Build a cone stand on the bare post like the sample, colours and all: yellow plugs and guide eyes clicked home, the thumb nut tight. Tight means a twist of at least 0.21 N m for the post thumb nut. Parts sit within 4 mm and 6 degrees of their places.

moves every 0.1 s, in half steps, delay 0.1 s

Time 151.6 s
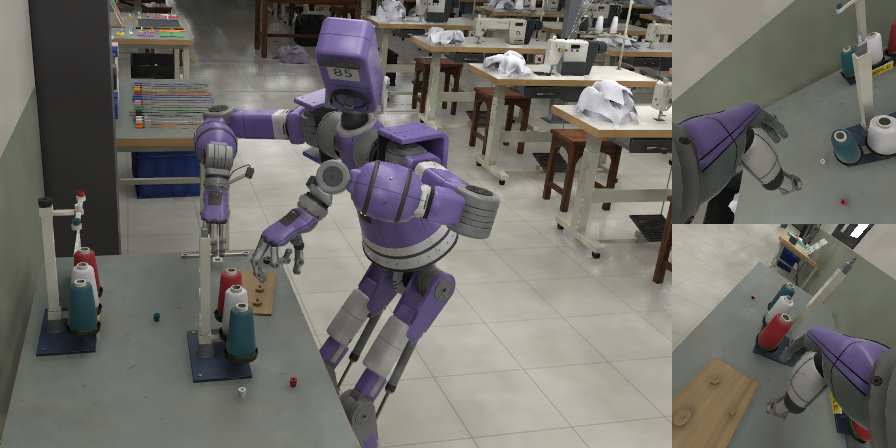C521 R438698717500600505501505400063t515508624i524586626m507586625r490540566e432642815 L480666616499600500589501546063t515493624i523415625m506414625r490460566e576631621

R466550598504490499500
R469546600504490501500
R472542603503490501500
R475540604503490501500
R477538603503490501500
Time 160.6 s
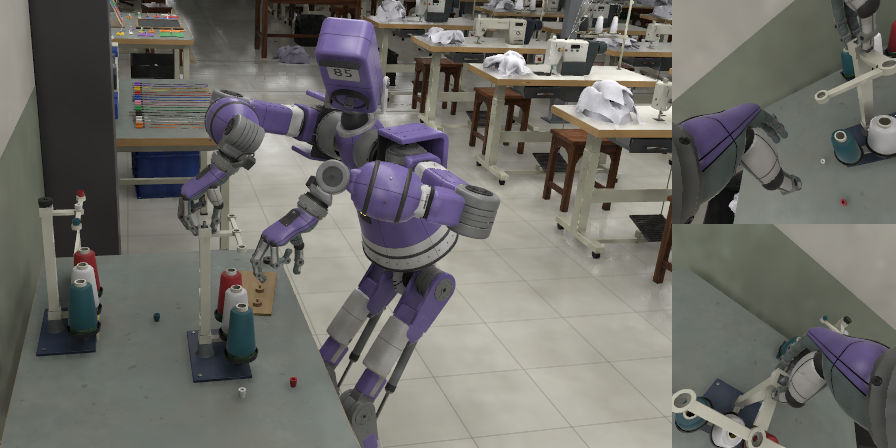C521 R437658651508600502403508478022t515525624i524562626m505562626r490543556e442613730 L480666616500600500589501546063t515492624i523415625m506414625r490460566e576631621

R500496500t500499500i500501500m500501500 Lt500495500
R500494500i500502500 L501498502i500501500m500502500
R501488502t500499500i500502500m500502500 L498484505t501490499i500505500m500505499r500500498
R499478504501498502500t500499500i500502500m500502500 L494466513500502500500t500499500i500501500m500501500r500499500
R491460516499492503500t500496499i500507500m500507499r500499501 L485444537500512500500t500492499i500505499m500505499r500500499
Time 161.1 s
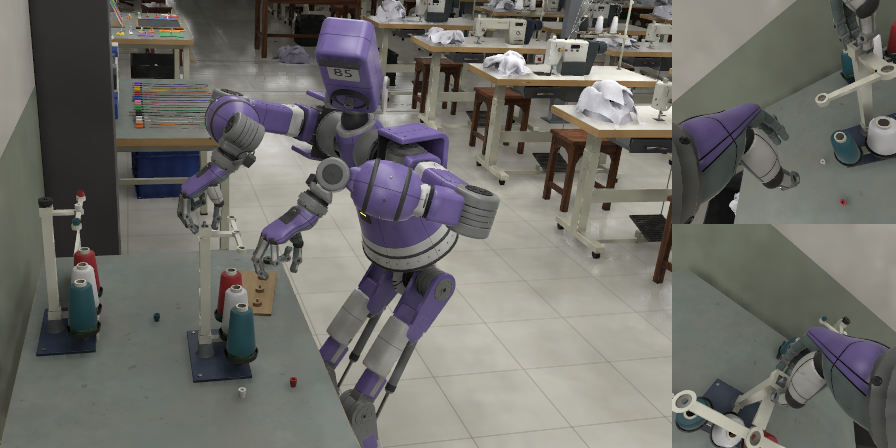C521 R437656651507600502403508478028t514522625i524565626m505565626r490543556e442612730 L480663617500600500589501546047t515483624i523421625m506421625r490460565e575631621

R481444530499486503500t501492499i500511499m500512499r500499505e483466538 L478432565500520500500t500504500i500498500m500498500r500500501
R469428545499482503500t501495500i500510500r500497506 L469434587499524498500
R463420553499478503500i500506500m501506500r500498506 L466444598499526498500
R459418559499476503500t500501500r500499505 L464456604500528500500
R454424563499474503500 L465466607500528500500e430474493
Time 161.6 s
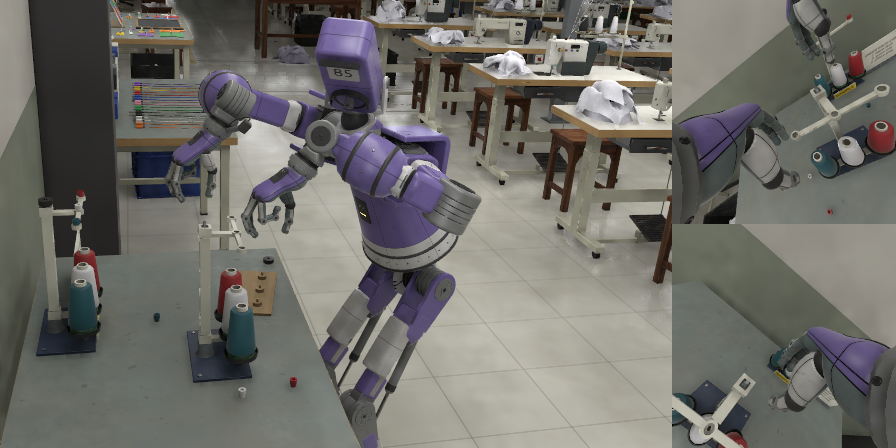C521 R429638662504600501408505462045t515516625i524576626m506576625r490540564e436604744 L472648638500600499596501526052t515487624i523420625m506419625r490460566e561627618

R448442571501474502500r500500502 L466476609502526499500
R445460578499476503500r500500501 L467484611502526499500
R446484589499476503500 L470498614502528499500
R451492595499476503500 L470504614500528500500e416482508
R456498600499476503500e479524611 L473514617500528500500
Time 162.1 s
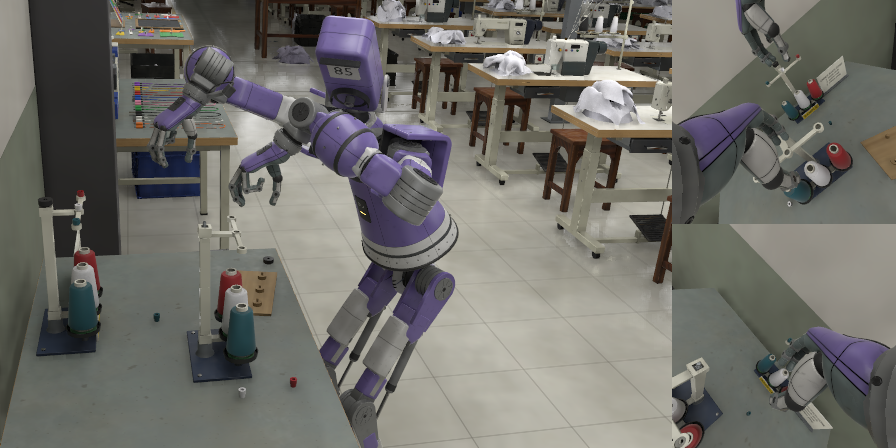C521 R416629683501600501419502442044t515517624i524576626m506576625r490540566e428605768 L464645667500600499600500503052t515487624i523420625m506419625r490460566e540622618

R463500595498478501500e489520603 L475522617500526500500
R474498571498484501500 L479530611503526501500
R482502545500490500500 L482542608502526499500
R492500520 L484546605503528501500
L485550605501528502500
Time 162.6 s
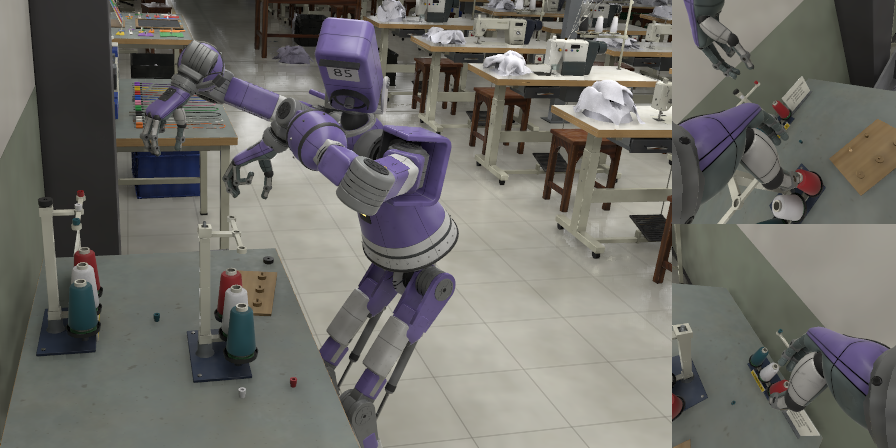C521 R409629699500600500427500432044t515517624i524576626m506576625r490540566e426609786 L458655698500600500597500476052t515487624i523420625m506419625r490460566e517622625

L489556603500526500500
L492560604500526500500e420524549
L493562602502526499500e427530551
L496566599503528501500e433534557
L499568594501528502500
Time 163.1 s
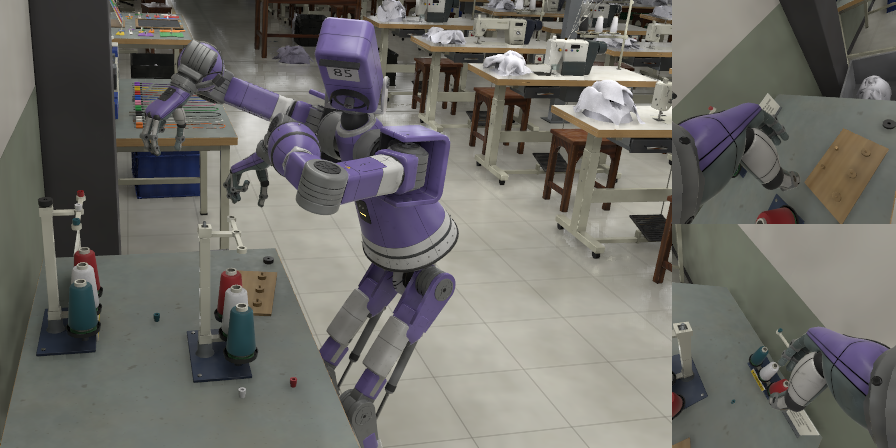C521 R410629699500600500427500432044t515517624i524576626m506576625r490540566e426609786 L456669722500600499590499456052t515487624i523420625m506419625r490460566e497629638

L499572596501528502500
L501572595502526499500
L503576594502526499500
L504576592501526502500
R500500500 L506576589501528502500
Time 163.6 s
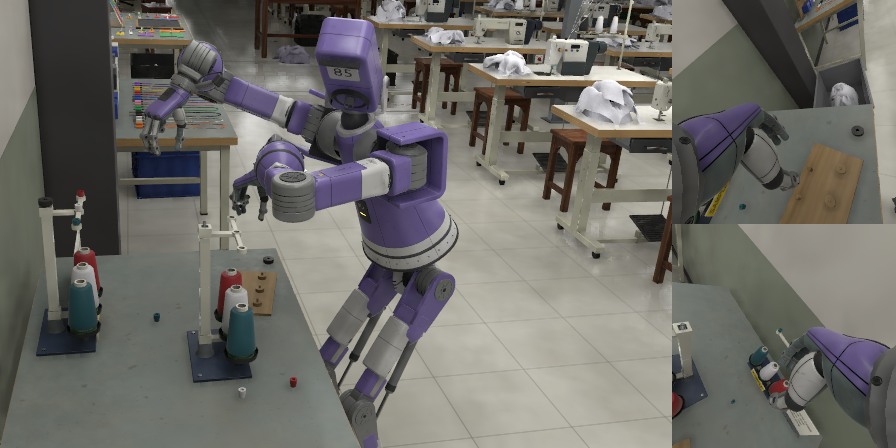C521 R410629699500600500426500432044t515517624i524576626m506576625r490540566e426608786 L457690749500600499575500434052t515487624i523420625m506419625r490460566e484641655

L507580588501528502500
L509580586500526500500e486576568
L510580583502526499500e503604571
L511582585503526501500e519620574
L510582579501526502500e532616574
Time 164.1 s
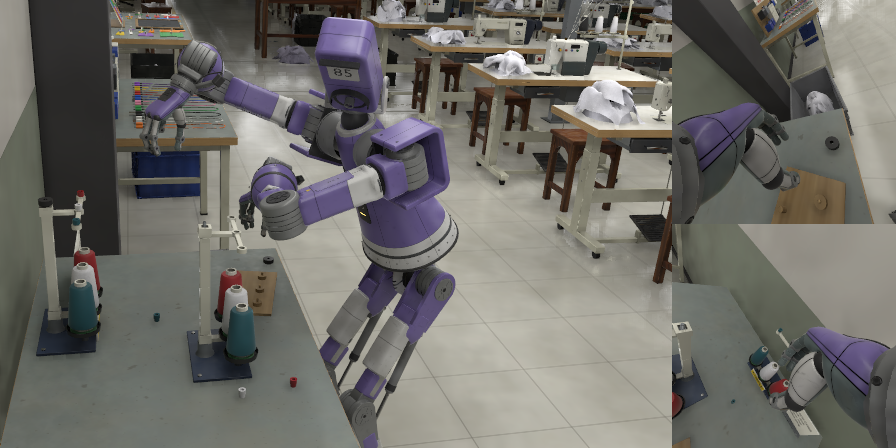C521 R409629699500600500426500432044t515517624i524576626m506576625r490540566e426608786 L459708769500600500559500419052t515487624i523420625m506419625r490460566e481663674

L515582573501526502500e539606571
L513566550500520500500e539580552
L510546530500512500500e533554533
L504524511e520528514
hold
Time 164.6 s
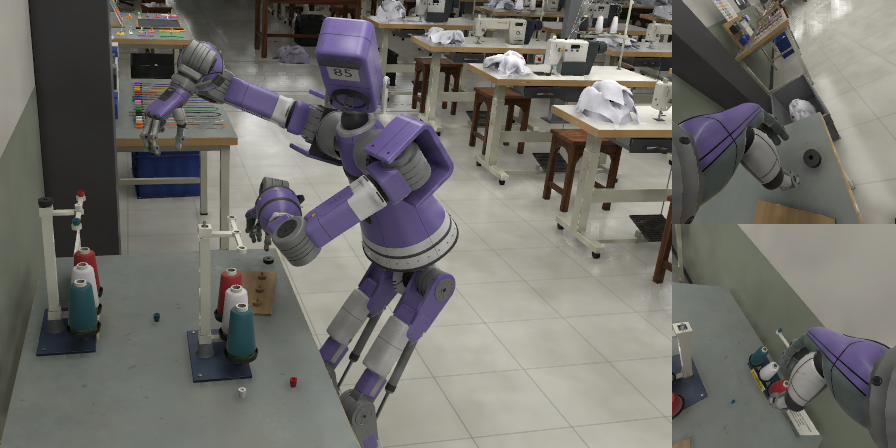C521 R410629699500600500426500432044t515517624i524576626m506576625r490540566e426609786 L462723781500600500547500411052t515487624i523420625m506419625r490460566e489680687

L499500498501500502500
hold
L500500500
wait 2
L508522504t500495500i500505500m500505500e517522507
L515542507501500497500e536544513
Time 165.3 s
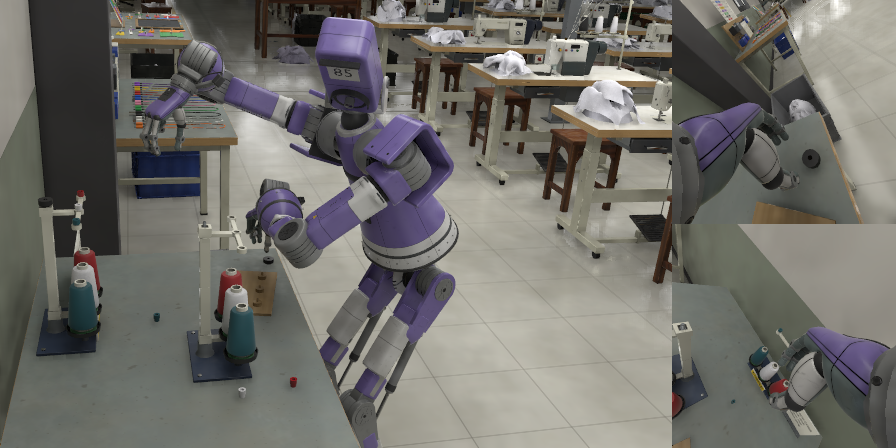C521 R410629699500600500426500432044t515517624i524576626m506576625r490540566e426609786 L462723781499600500546500411052t515487624i523420625m506419625r490460566e490682687

L522554509t500495500i500505500e546552516
L520552510t500496500i500505500m500504500e546548518
L515542507i500505500m500504500e539538516
L510526505t500497500i500505500m500504500e527524512
L505514502t500497500i500505500m500504500e515512506
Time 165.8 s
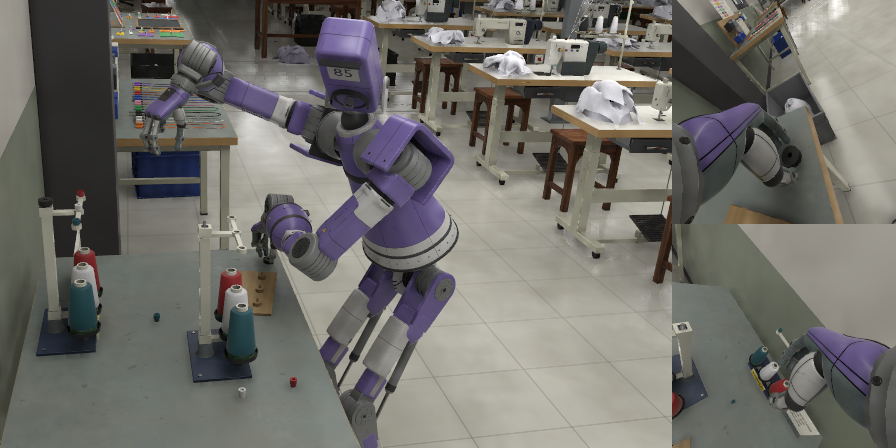C521 R410629699500600500426500432044t515517624i524576626m506576625r490540566e426609786 L466735783501600500547500411038t515480624i523428625m506427625r490460566e500693691

Lt500497500i500505500m500504500
Lt500497500i500505500m500504500
Lt499497500i500506500m500504500
Lt499496501i500506500m500504501
Lt499500500i500504499m500504500
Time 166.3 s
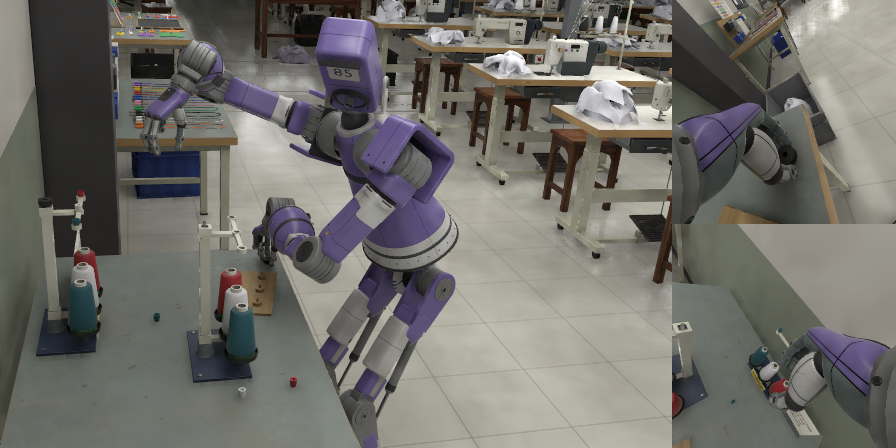C521 R410629699500600500426500432044t515517624i524576626m506576625r490540566e426609786 L467736783500600501546500411027t515477624i524435626m506434625r490460566e501693691

Lt500501500i500501499m500505500
Lm501506500
L500498500t501497500i500501500m501500500
L499484498500498500500t501486497i499506499m500503498r500500499e506506504
L498466494500494500500t502475493i499511497m499508496r500500497e507506502
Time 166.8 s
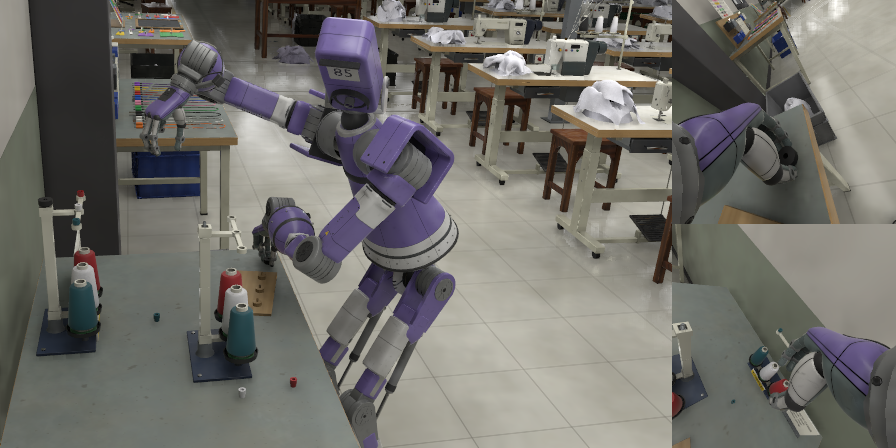C521 R410629699500600500426500432044t515517624i524576626m506576625r490540566e426609786 L467735783500600500547500412026t515478625i524436625m507436626r490460566e501693691

L495440479500484500500t502474492i498513496m499511495
L487422458500474500500i498514496m499512495r500500497
L480418435500466500500t502475493i498515495r500500497e491488463
L474426420498464501500t503472491i498516494m500513494e476470443
L471432411498464501500r500500497e460446423
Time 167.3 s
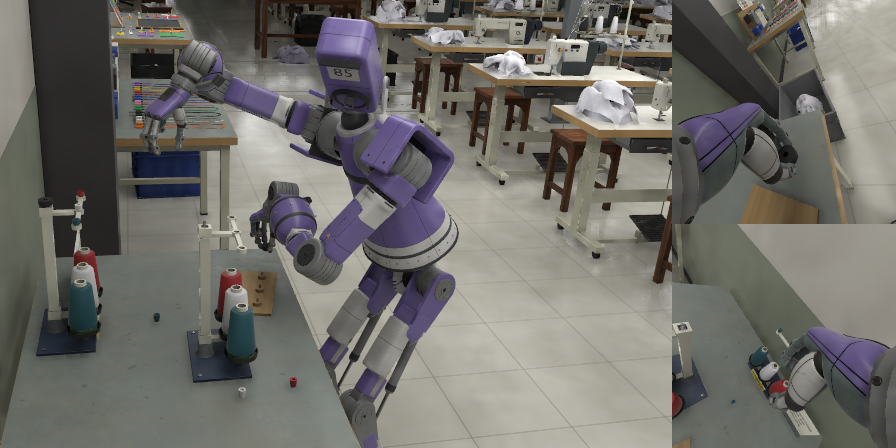C521 R410629699500600500426500432044t515517624i524576626m506576625r490540566e426609786 L464719773500600501563501423022t515474624i524437626m505437625r490460561e500691684

L472438406500464500500r500500497e464442419
L470438402499464498500i497515495m499512495e482456430
L471440404499464498500r500499498e497472444
L471438411499464498500
L470436409500464500500
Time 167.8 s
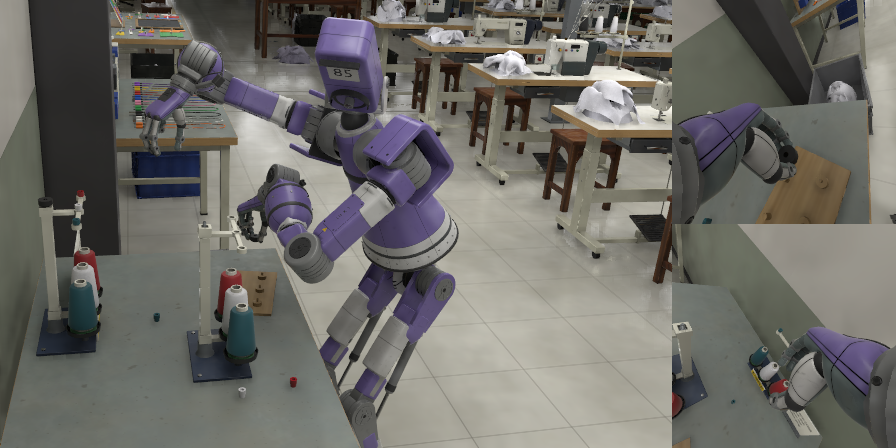C521 R410629699500600500427500432044t515517624i524576626m506576625r490540566e426609786 L457703749500600501584501446022t515474624i525437625m506438625r490459558e496681667

L471434411498464501500r500499499
L473432410497464499500e490452453
L473430410497464499500e483422438
L474430412497466499500r500499499e485398427
L474428414500464500500e492404435
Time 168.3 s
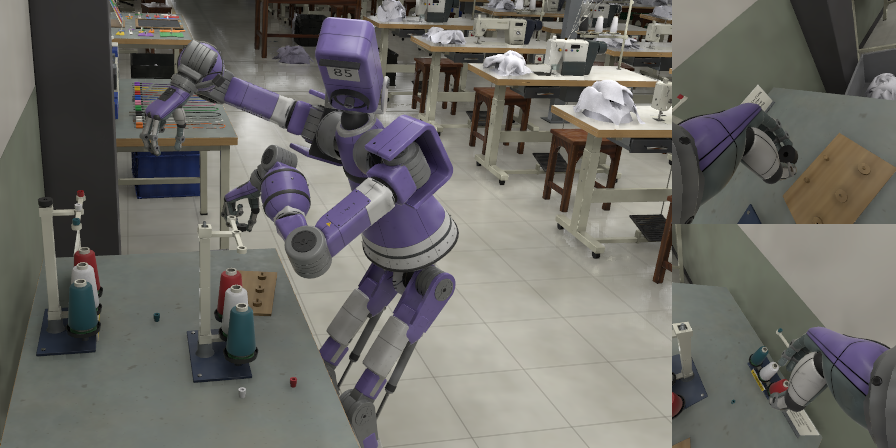C521 R410629699500600500426500432044t515517624i524576626m506576625r490540566e426609786 L450686727500600500597500475022t515474624i524437625m506438625r490458557e494666653

L476428413500464500500e502426451
L478430412500464500500e508434457
L477430410499464498500e515412450
L477432410499464498500e521410450
L479434410500466500500e527416457
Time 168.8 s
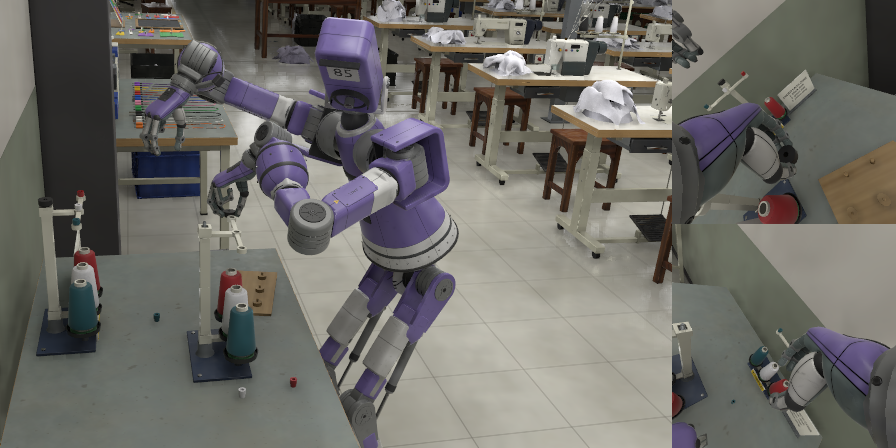C521 R410629699500600500426500432044t515517624i524576626m506576625r490540566e426609786 L444667704500600501600500507022t515474624i524437625m506438625r490457556e497645639

L482438407498466501500e533428461
L485438402498464501500e538428463
L487446401500464500500e543436466
L491454395500464500500
L496466391500464500500
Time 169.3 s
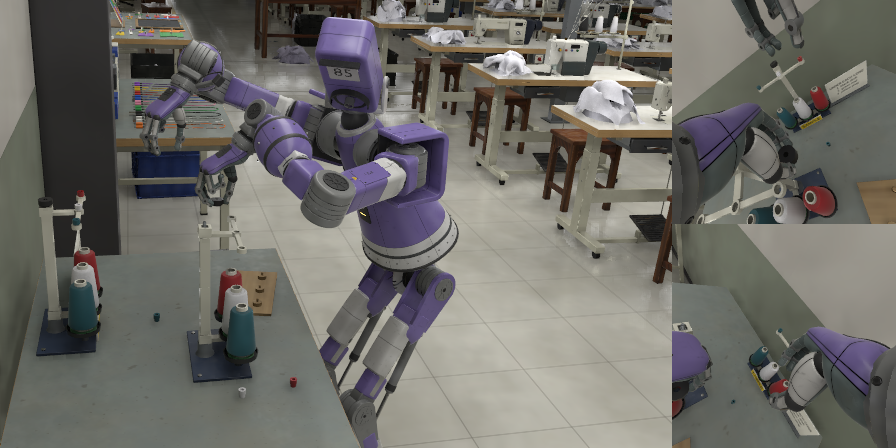C521 R410629699500600500426500432044t515517624i524576626m506576625r490540566e426609786 L440652679500600501593500538022t515474624i524437625m506438625r490457556e507629630

L499474388498464501500
L506486390498466501500
L509494397498468501500
L509504421500476500500t504472490i497516494
L508506449499484498500e522496490
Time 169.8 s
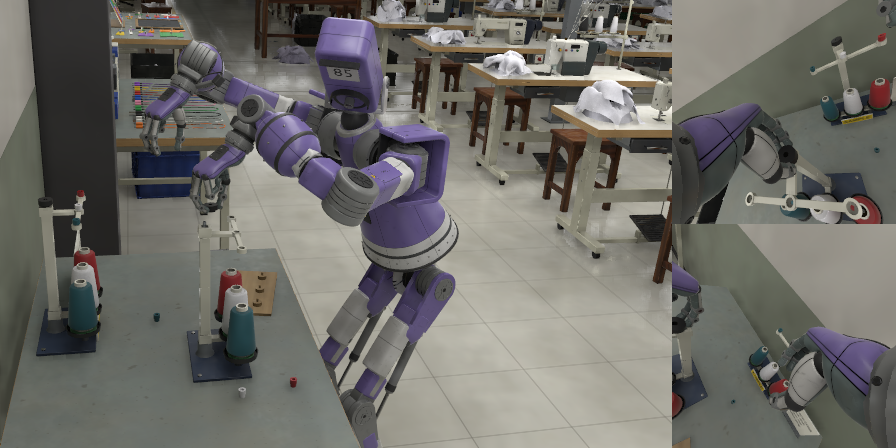C521 R410629699500600500426500432044t515517624i524576626m506576625r490540566e426609786 L441647652499600500577500564022t515474624i524437625m506438625r490457556e517628625

L504504475497492499500
L501500491498496501500
hold
hold
hold
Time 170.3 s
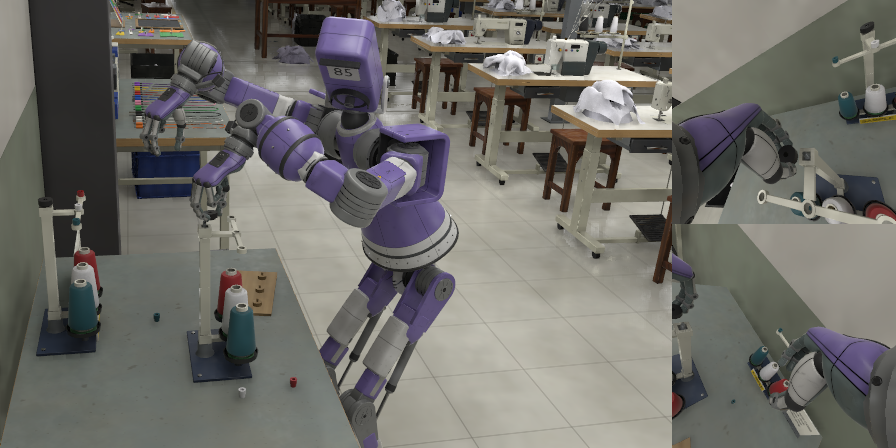C521 R410629699500600500426500432044t515517624i524576626m506576625r490540566e426608786 L441648647500600500574500568022t515474624i524437625m506438625r490457556e518628624

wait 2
L492502507503500501500
L486506513505500502500
L484508514505500502500
L487508511505500502500
L490508508
L494508506503500501500
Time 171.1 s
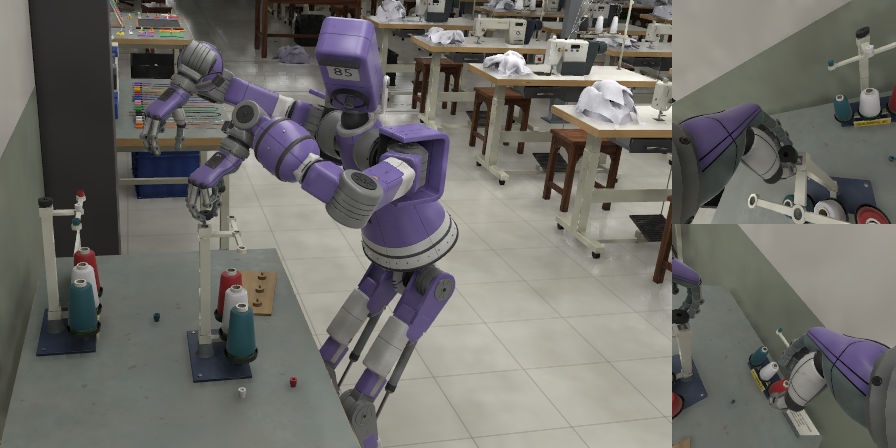C521 R409629699500600500426500432044t515517624i524576626m506576625r490540566e426608786 L438650650498600504574499568022t515474624i524437625m506438625r490457556e516629625

L497510503
L500510500
L502512499
L500512500
L500510500i497517494m500511496
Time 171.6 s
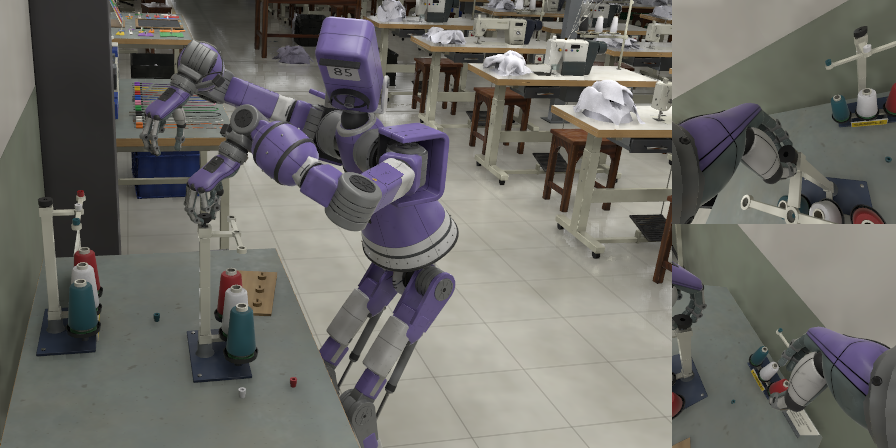C521 R410629699500600500426500432044t515517624i524576626m506576625r490540566e426608786 L438653650498600504574499568022t515474624i524437625m506438625r490457556e516631625

L500508500
L500506500
hold
hold
L500504500500540500500
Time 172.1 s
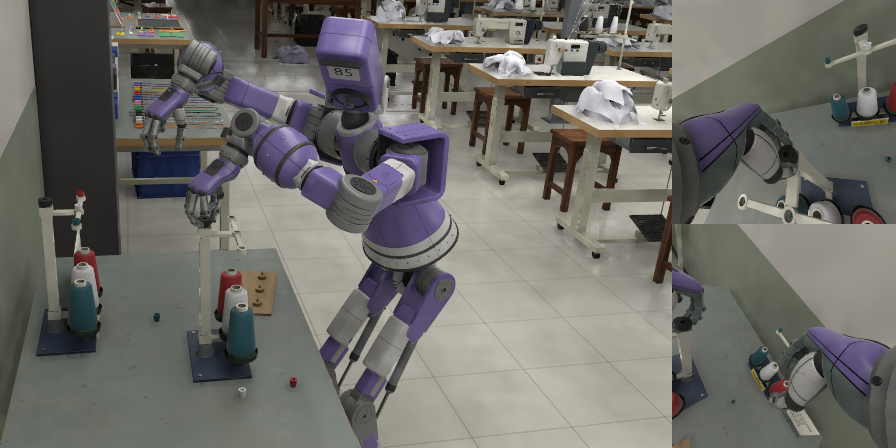C521 R410629699500600500426500432044t515517624i524576626m506576625r490540566e426608786 L438654650497600504574499568022t515474624i524437625m507438625r490457556e516631625

L498504501500580500500t503473491i497516494m499510496
L500504500502600499500
L500504500502602499500t503474492
L500504500500602500500
L500504500500602500500
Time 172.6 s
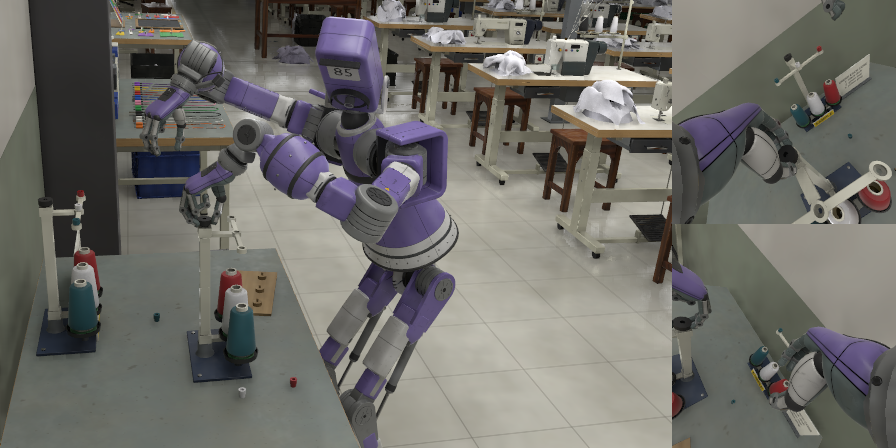C521 R409629699500600500426500432044t515517624i524576626m506576625r490540566e426608786 L438654650501600505600499495022t516474624i524436625m506438625r490457556e524636621

L502504499500602500500e475506509
L502504499500602500500
L502504499500592500500t501475492
L502504499502578499500
L501504497500550500500
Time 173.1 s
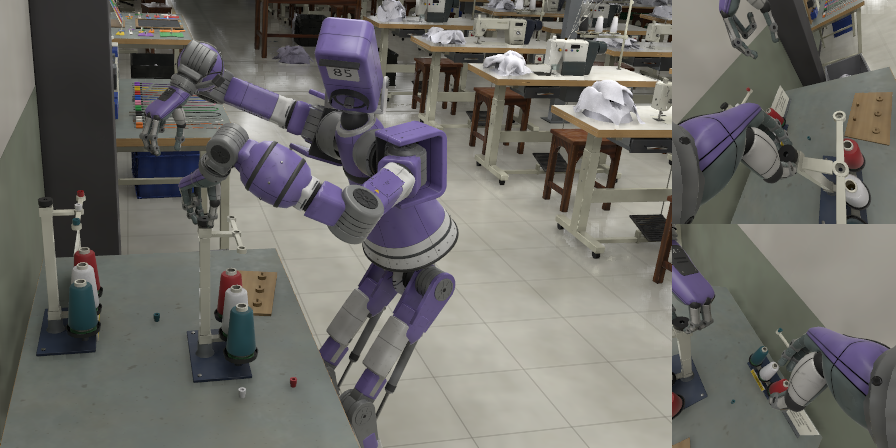C521 R409629699500600500426500432044t515517624i524576626m506576625r490540566e426609786 L437654651504600503561500421022t515474624i524436625m506437625r490457556e515637626

hold
L503502497499504498500
hold
hold
Lt501481495i498513496m500508497
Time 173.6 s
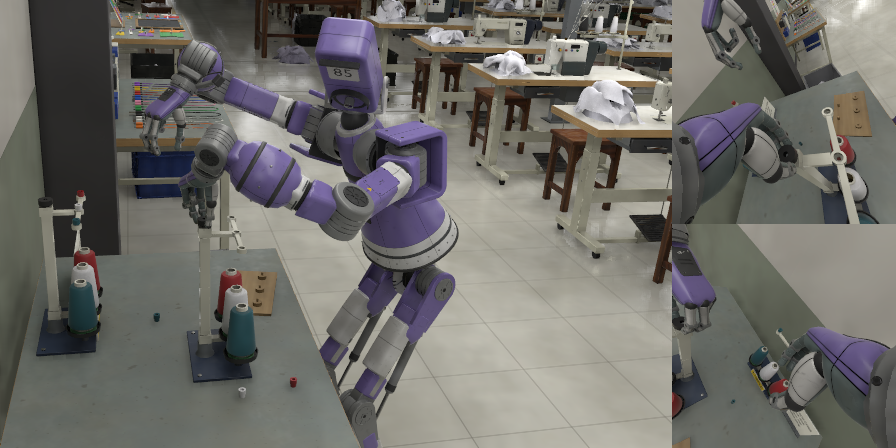C521 R409629699500600500426500432044t515517624i524576626m506576625r490540566e426609786 L437654651505600503558500418022t515474624i524436625m506437625r490457556e512636627

L503504497498498501500t500493499i499504499m500503499
L502504499498496501500t500501500i500499500m500499500
L502504499499488498500t500501500i500499500m500499500
L501504497499452498500t500502500i500498500m500498500
L503504497499414498500t500502500i500498500m500498500e558498471
L504500499500392500500t501505500i500494500m500494500r500501502
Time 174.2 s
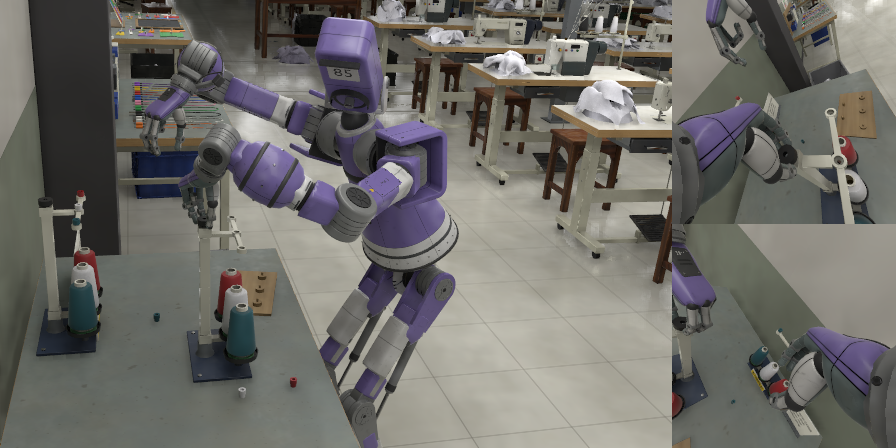C521 R409629699500600500427500432044t515517624i524576626m506576625r490540566e426609786 L438654651505600503580498440028t514477625i524433626m506433626r490457556e519637624

L504498499501386502500t501504499i499493499m500492499r500501505
L500498500501388502500t500502500i499494499r500501505
L501500502501386502500t500499500i500498500m500498500r500501506
L499500503501388502500i500501500r500501505
L501500502500386500500r500501504
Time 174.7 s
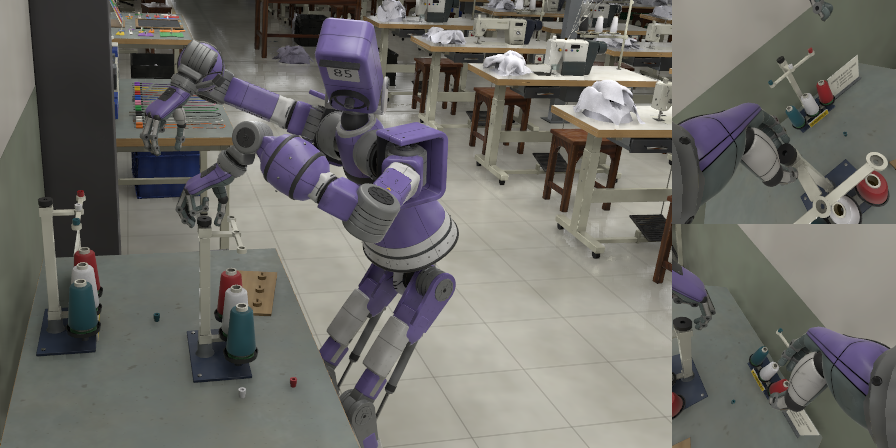C521 R410629699500600500426500432044t515517624i524576626m506576625r490540566e426609786 L438654651500600505597499525038t515480624i524426625m506426625r490459562e523633622

L500500500500388500500i500501500e438470528
L499500503500386500500e434442536
L499500503499388498500r500500501e434412546
L501500502499388496500e435402556
Re501496504 L502498499497384499500e437406568
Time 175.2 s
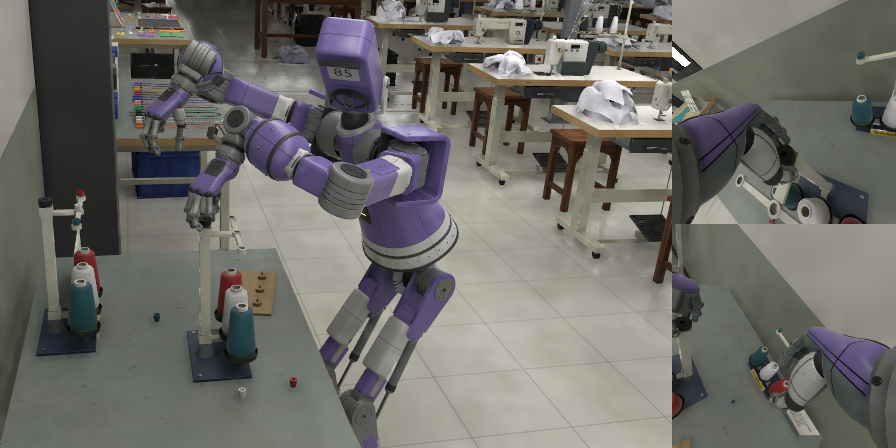C521 R410629699500600500426500432044t515517624i524576626m506576625r490540566e426608786 L438654651495600504532498595036t515479624i524427625m506427625r490460566e507617632

L500498500497388499500e441416575
L500500500499386498500e446426582
L500494500500386500500e447438586
L500498500500390500500e451456585
L500500500500392500500e453472584
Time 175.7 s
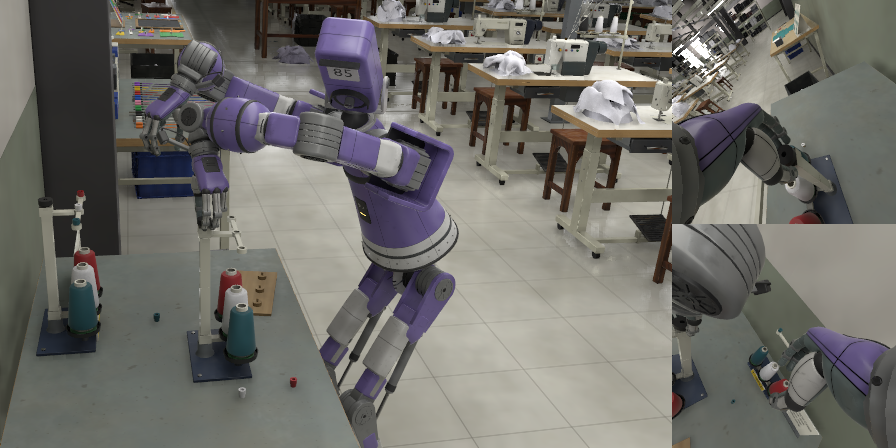C521 R409629699500600500426500432044t515517624i524576626m506576625r490540566e426608786 L438654651496600498437499578036t515479624i524427625m506427625r490459566e493600652

L498500501500402500500e457486578
L498500501500414500500e461498571
L498496501498448501500
hold
hold
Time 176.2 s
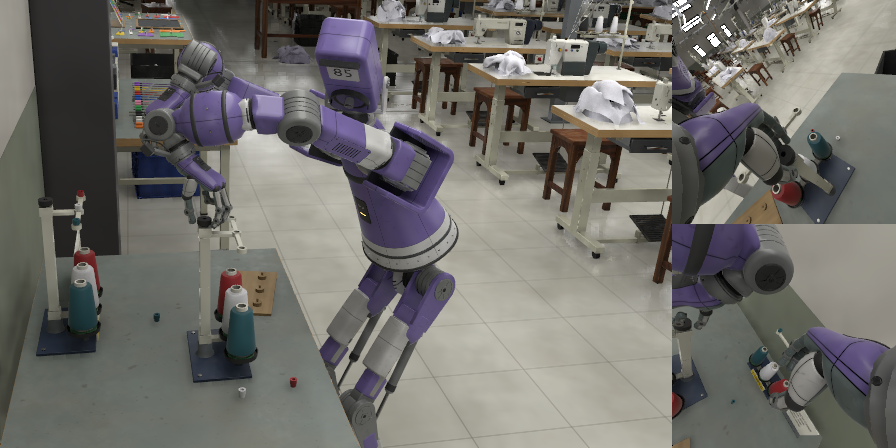C521 R409629699500600500426500432044t515517624i524576626m506576625r490540566e426608786 L438654651498600495402499520036t515479624i524427625m506427625r490459566e486599665

hold
Lt500497500i500502500m500503500
Lt500495500i500505500m500505500
Lt500495500m501505500
Lt500495500i500505500m501505500
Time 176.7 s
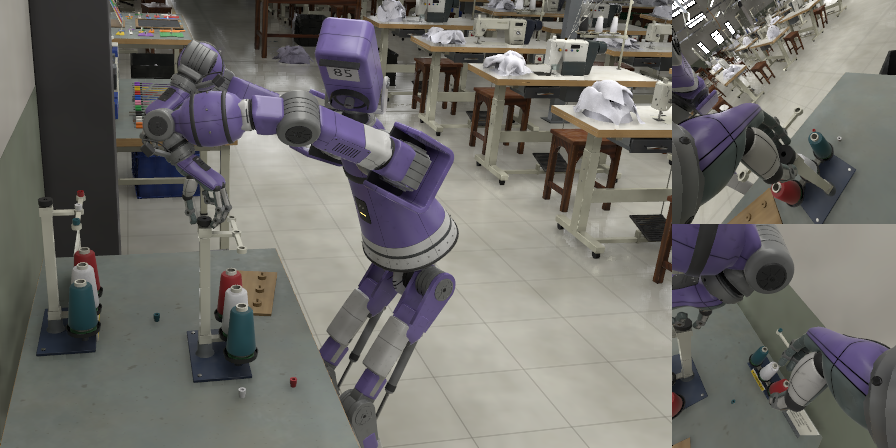C521 R410629699500600500426500432044t515517624i524576626m506576625r490540566e426608786 L438654651498600495402499520029t515475625i524431625m506432625r490459566e486599665

Lt500497499i500501500m500501499
Lt501486496i499505498m499506497r500500498
L500500500500506500500t502477492i498509497m499510495r500500497
L502500499500542500500t502476492i499509497m500511496
L504500499500580500500t503473491i499511497m500512496r500500497e538458474
L504498499500602500500t503473490i499513496m500513495r500500497
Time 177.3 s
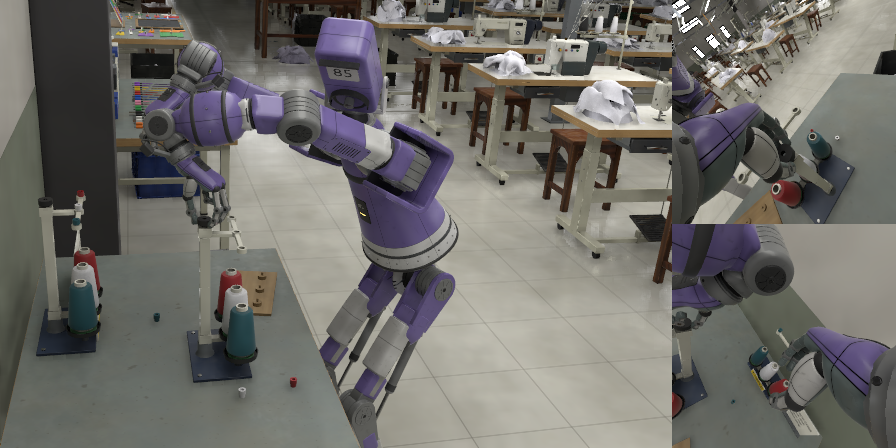C521 R409629699500600500426500432044t515517624i524576626m506576625r490540566e426608786 L438654651497600495408499539023t515472624i523434624m506434624r490459563e489595663

L501500497502606499500t502471489i498513496e555470445
L501500497502610499500t501473490i498512497m500511496r500500497e560486428
L501500497500608500500t501475491i498511497m500510496
L501500496500608500500t501478493i499510498m500509497r500499497
L501500497500608500500t500480494i499508498m500508498e574514421
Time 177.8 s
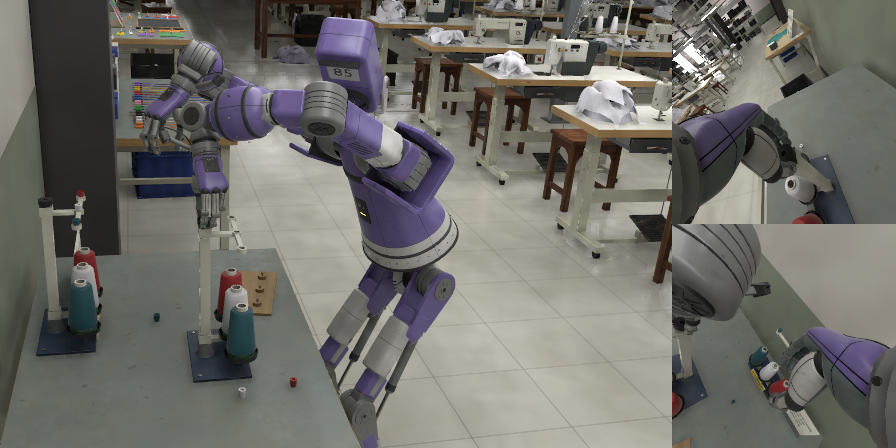C521 R409629699500600500427500432044t515517624i524576626m506576625r490540566e426608786 L438654651495600499477499597023t516472624i523434625m506434624r490459559e504589648

L501500496501608502500t500482495i499507498m500507498r500499498
L501500496503606501500t500485496i499506498m500507498r500499498
L499500496500608500500t499487496m500505498
L499500498500608500500t499487497i500504499r499499499e577538442
L499500498502608499500
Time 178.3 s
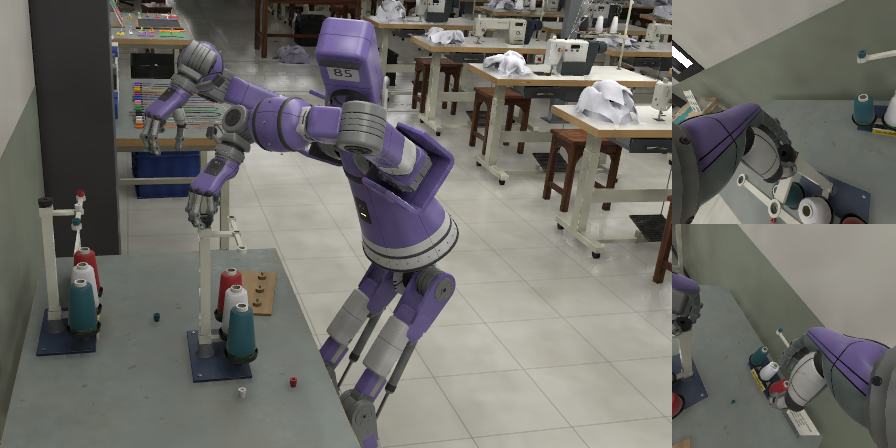C521 R410629699500600500426500432044t515517624i524576626m506576625r490540566e426608786 L438654651498600504573499569024t516473624i524434625m506434625r490458556e524597630

L499500496502608499500t500483495i499507498m500507497e560546458
L499500496503604501500t500482495
L499500498503600501500i499508498m499508498
L497500497503600501500t500482495e497562480
L497500497503602501500
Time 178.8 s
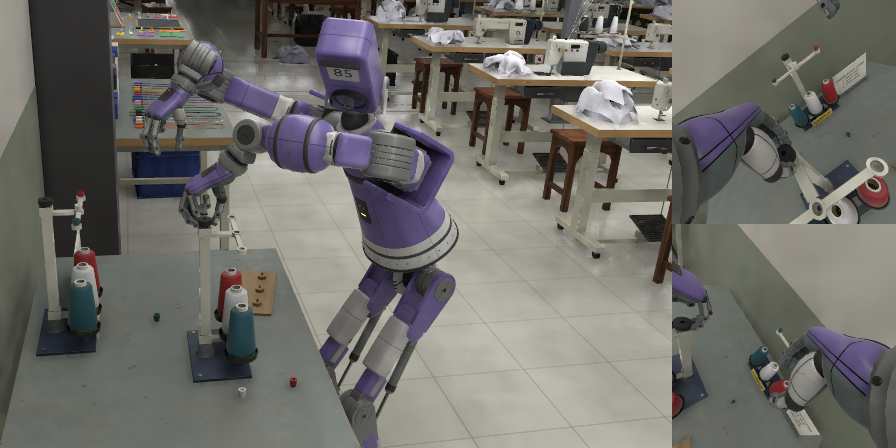C521 R410629699500600500426500432044t515517624i524576626m506576625r490540566e426608786 L438654651503600504599498484024t515473624i524434625m506434625r489457556e532610623

L497500497503604501500
L497500499502606499500t499484495
L497500499502600499500t499486496i499507498m500506497
L498500501502592499500t498487497m501506498e424516531
L498500501502562499500i499506499
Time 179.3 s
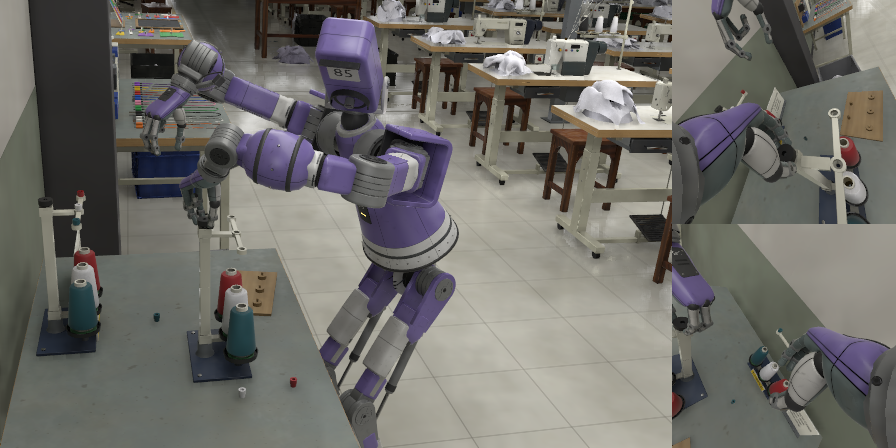C521 R410629699500600500426500432044t515517624i524576626m506576625r490540566e426608786 L438654651505600502557499418024t516473624i524434625m506434625r489457556e517620626

L498500501502528499500t498488497
Lm500505498
Lt498489497i499505499
Lt499491498i499504499m500504499
L500500500500498500500t499496499i500502499m500502499
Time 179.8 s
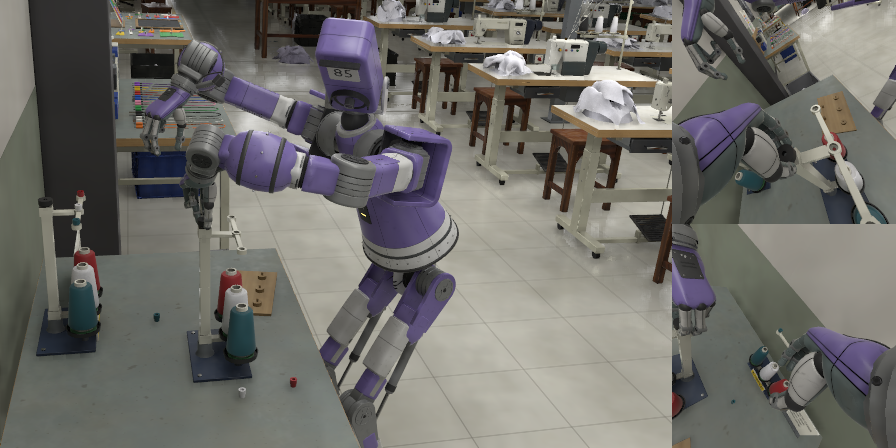C521 R410629699500600500426500432044t515517624i524576626m506576625r490540566e426608786 L438654651505600502540499408024t515473625i524434625m507434625r489457556e513620627

L500500500500494500500t501500500i500499500m500500501
L499500498500464500500t500501500m500499500
L499500498500426500500t500501500i500498500m500498500e564486471
L502500499500400500500t500502500i500497500m500497500
L503500501500392500500t500503500i500496500m500496500
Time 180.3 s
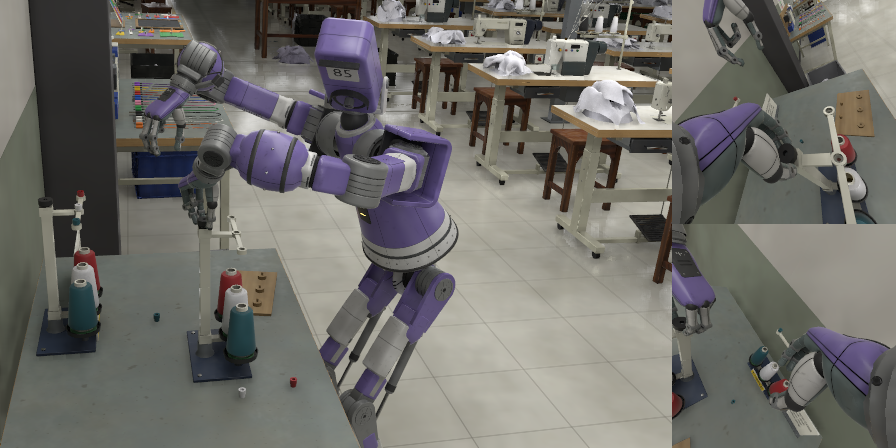C521 R410629699500600500427500432044t515517624i524576626m506576625r490540566e426608786 L438654651504600503581498441030t515476625i524431625m507431626r489457556e524617623

L501500502500394500500t500504500i500496500m500496500r500502504e556462491
L500500500501396502500r500501505
L500498500501398502500t500501500i499499500r501501505e518448511
L502500499501398502500r501501506
L501498502500396500500
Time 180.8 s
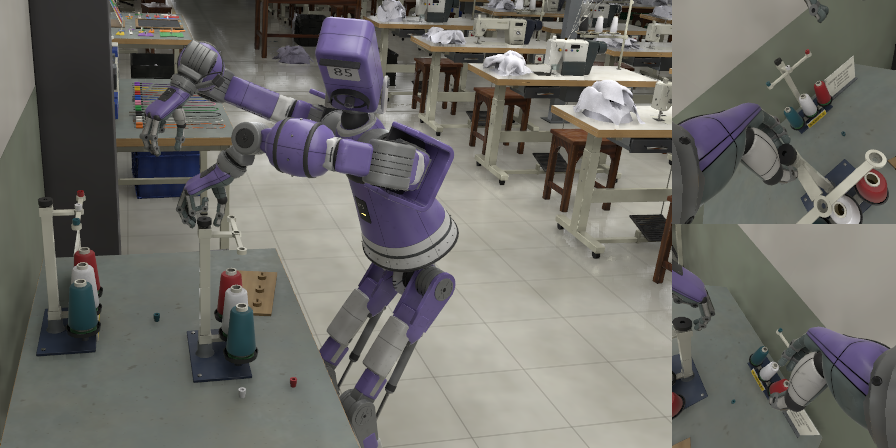C521 R410629699500600500426500432044t515517624i524576626m506576625r490540566e426608786 L438654651499600505596499528036t515479625i524428625m507427626r490459563e532606624

L501500502500396500500r500501504e453452535
L498500501500392500500
L500500500499392498500
L500500500499392498500e419464560
L501500502497394499500
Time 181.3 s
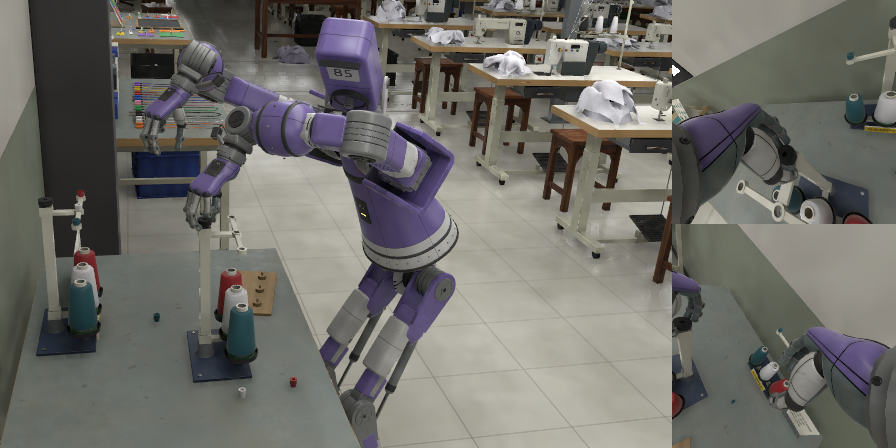C521 R410629699500600500426500432044t515517624i524576626m506576625r490540566e426608786 L438654651495600504543498590036t515479625i523428625m507427626r490460566e517596634

L501500502497390499500
L501502502499392498500e418504562
L501502502501390497500e426502566
L501500504501392497500e433500570
L499500504499394498500
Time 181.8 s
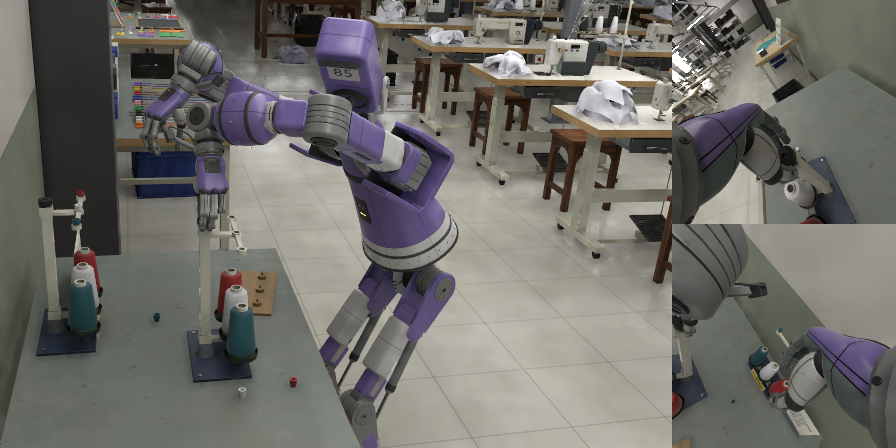C521 R409629699500600500426500432044t515517624i524576626m506576625r490540566e426608786 L438654650494600499450498587036t515479625i523428625m507427626r490460566e498595650

L499500503499394498500e444530551
L500502500501398497500e452520557
L500502500500408500500e458506563
L499498503498436501500e472502552
L499496503500468500500
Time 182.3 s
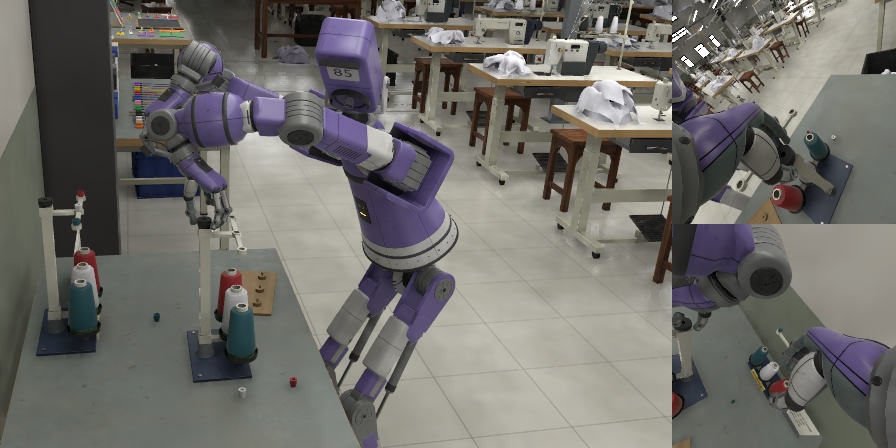C521 R409629699500600500426500432044t515517624i524576626m506576625r490540566e426608786 L438654651498600495403499523036t515479625i523428625m507427626r490460566e486599665

hold
hold
hold
Lt500494500i500505500m499506500
hold
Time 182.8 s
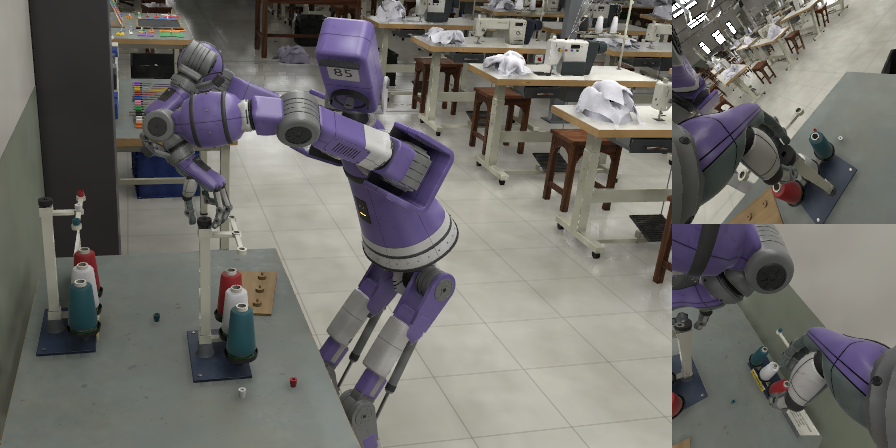C521 R410629699500600500426500432044t515517624i524576626m506576625r490540566e426608786 L438654651499600495402499520034t515478625i523429625m507428626r490460566e486599665

Lt500494500i500505500m500506500
Lt500496499i500501500m500501499
Lt501489497i500503499m500504498r500500498
Lt501481495i499507498m500507497r500500497
L502500499500524500500t502480494i499508498m500509497
L502500499500564500500t502479494i499508498r500500497
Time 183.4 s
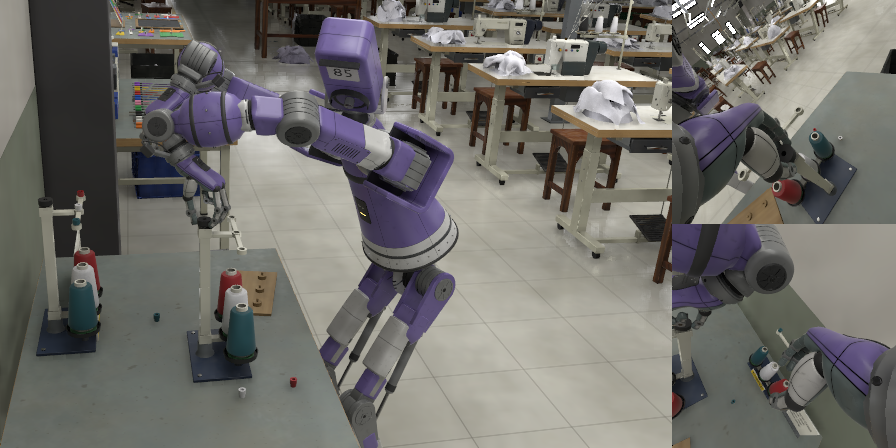C521 R409629699500600500426500432044t515517624i524576626m506576625r490540566e426608786 L438654651498600495402499521024t515473624i523434625m506434625r490460563e486598665

L504500499500594500500t501480494r500500497e546454467
L503500497500606500500t501482494i499507498e554462449
L501500497501608502500i499506498m499507497r500499497e558476435
L501498497501610502500t500483495i499505499m499506498e564488427
L501498497500608500500t500484496r500499497
